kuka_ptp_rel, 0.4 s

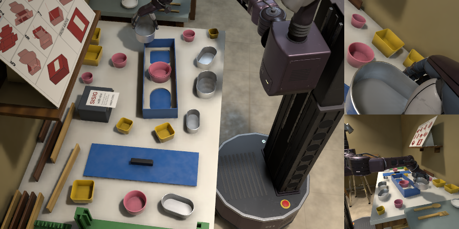R joints 85 81 -88 93 78 -47 25, 520 -426 117, 9 9 -99, 99 -13 8, 81, tips 13 -13 102, 18 87 104, 4 86 105, -10 86 102, -23 78 90. Torso joints 592. Base. Camera 583 882 1196, -8 -60 -79, -99 14 0

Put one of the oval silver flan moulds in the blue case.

PTP_REL {A1 -0.40, A2 1.15, A3 0.04, A4 2.05, A5 -0.55, A6 0.57, A7 0.78}
GRIP(71.9)
